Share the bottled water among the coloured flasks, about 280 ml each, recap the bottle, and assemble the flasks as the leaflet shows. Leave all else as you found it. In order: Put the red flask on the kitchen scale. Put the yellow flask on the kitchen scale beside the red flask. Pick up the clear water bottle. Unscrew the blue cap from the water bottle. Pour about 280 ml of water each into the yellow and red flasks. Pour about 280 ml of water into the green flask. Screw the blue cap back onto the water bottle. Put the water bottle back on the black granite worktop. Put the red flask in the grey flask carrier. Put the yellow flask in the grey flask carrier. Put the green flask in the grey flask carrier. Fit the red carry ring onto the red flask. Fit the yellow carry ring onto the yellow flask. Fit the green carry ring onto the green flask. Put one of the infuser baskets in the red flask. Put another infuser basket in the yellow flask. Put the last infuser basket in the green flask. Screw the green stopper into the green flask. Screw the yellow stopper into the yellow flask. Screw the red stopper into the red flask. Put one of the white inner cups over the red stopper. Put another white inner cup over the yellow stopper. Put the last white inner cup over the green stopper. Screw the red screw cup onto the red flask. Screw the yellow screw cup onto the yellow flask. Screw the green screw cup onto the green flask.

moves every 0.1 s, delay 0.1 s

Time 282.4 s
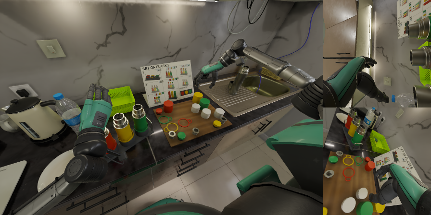C542 R562581387501600501402501522055t515511624i524582625m507582625r490540566l479539560e603540304 L440565323427520566453555431096t515512623i522395624m504394625r487393621l472395602e399589224 E477540

hold
hold
hold
hold
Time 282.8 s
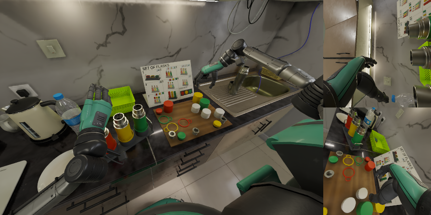C542 R562581387501600501402501522055t515511624i524582625m507582625r490540566l479539560e603540304 L440565323427520566453555431096t515512623i522395624m504394625r487393621l472395602e399589224 E477540

hold
hold
hold
hold
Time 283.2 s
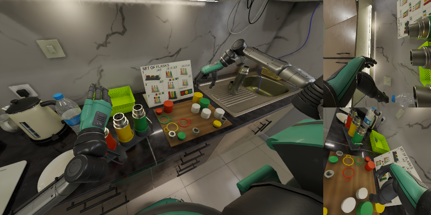C542 R562581387501600501402501522055t515511624i524582625m507582625r490540566l479539560e603540304 L440565323427520566453555431096t515512623i522395624m504394625r487393621l472395602e399589224 E477540

hold
hold
hold
hold
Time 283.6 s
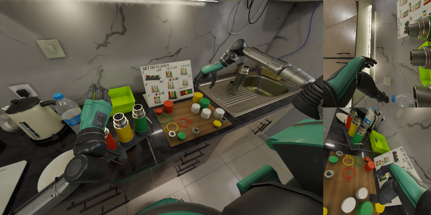C542 R562581387501600501402501522055t515511624i524582625m507582625r490540566l479539560e603540304 L440565323427520566453555431096t515512623i522395624m504394625r487393621l472395602e399589224 E477540

Rt500498500i499503500m499497499
Rt500492501i497511501m499480490
Rt500483500i494518500m499465470
Rt500480499i494519499m500467460
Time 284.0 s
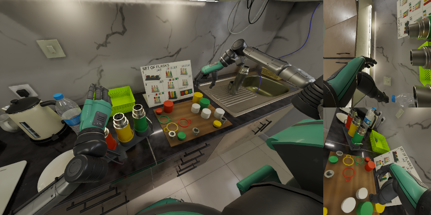C542 R562581387501600501402501522058t515507625i522589626m506570620r490540566l479539560e603540304 L440565323427520566453555431096t515512623i522395624m504394625r487393621l472395602e399589224 E477540

Rt500484497i494513497m501482461
Rt500492498m501494480
Rm500499490
Rm500500496
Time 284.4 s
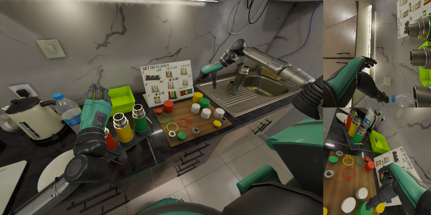C542 R562581387501600501402501522071t515488623i516605624m506543578r490540566l479539560e603540304 L440565323427520566453555431096t515512623i522395624m504394625r487393621l472395602e399589224 E477540

hold
hold
R500501499t501502501i500498501 L499500499500501500500
R498506498500504500500t501511501i500487502 L494502497500504502500
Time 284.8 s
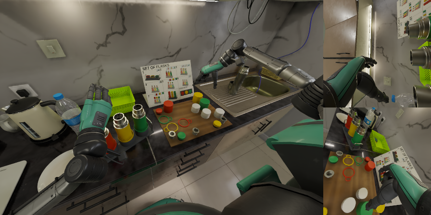C542 R562581387501600501402501522071t515488623i515606623m506543575r490540566l479539560e603540304 L440565323427520566453555431096t515512623i522395624m504394625r487393621l472395602e399589224 E477540

R496512495499508501500t500515501i499482498 L488504494499509504500
R494519492499513501500t500514499i500485497 L482506490499513506500
R493525490499516501500t500510494i500490489 L479507488499516507500
R493528489499518501500t500511488i501490485 L478508488498517508500
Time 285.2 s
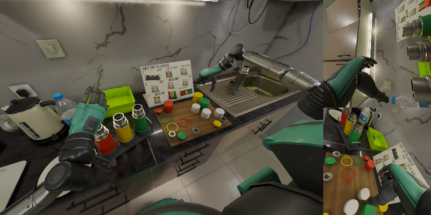C542 R560588384500600499406500535047t515504624i515587622m506543575r490540566l479539560e608541298 L435567321436516576439550438096t515512623i522395624m504394625r487393621l472395602e387576209 E477540

R493528489499518502500t500511484i501489487 L478508489498517508500
R493528489499518502500t500510487i501492492 L478508489498517508500
R493528490499518502500i500497498 L478508489498517508500
R492528490499517501500i500498500 L478508490498516508500
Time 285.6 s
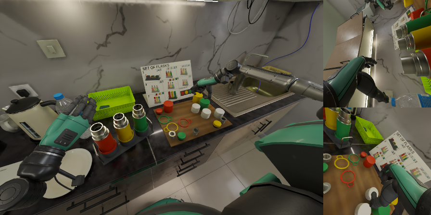C542 R557600380497600498419499559027t516517608i516575608m506543575r490540566l479539560e612540292 L426570316456511589420540455096t515512623i522395624m504394625r487393621l472395602e379554193 E477540

R492527490499517501500i500499500 L479508490498516507500
R493527490499517501500t501505499i501495498m500500498r500500499l500501498 L479508491498516507500
R494526490499517501500t501501500i500499500m500500499r500501500l500501500 L480507491498516507500
R493526490499517501500t501505499i501495499m500500498r500500499l500500499 L480507491498516507500
